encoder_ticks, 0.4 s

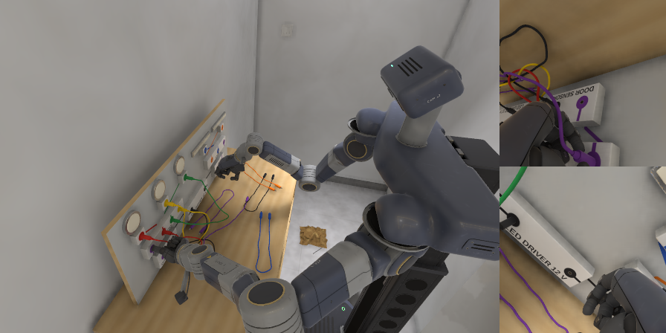R joints 28 37 -35 94 8 -88 9, 570 -245 135, -1 -14 -99, 100 -2 0, 11, tips 17 29 107, 18 65 108, 6 43 74, -10 41 66, -21 40 59. L joints 41 91 -122 81 4 -6 -42, 686 174 165, 99 -12 -3, 9 56 83, 3, tips 16 -34 106, 18 -59 107, 7 -44 67, -10 -43 58, -22 -41 53. Torso joints 637. Base. Camera 301 626 878, 16 -79 -59, -98 -21 2
2369,2465,1650,3115,2143,1046,2151,11,17,29,107,18,65,108,6,43,74,-10,41,66,-21,40,59,2516,3086,656,2966,2089,1982,1574,3,16,-34,106,18,-59,107,7,-44,67,-10,-43,58,-22,-41,53,637,0,0,2048

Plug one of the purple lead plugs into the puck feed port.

2497,2287,1643,3237,2135,1094,2005,11,18,29,107,18,65,108,6,44,73,-10,41,65,-21,39,59,2550,3082,662,3030,2075,1945,1567,33,16,-16,107,15,-84,107,7,-43,74,-10,-40,67,-21,-39,60,637,0,0,2048
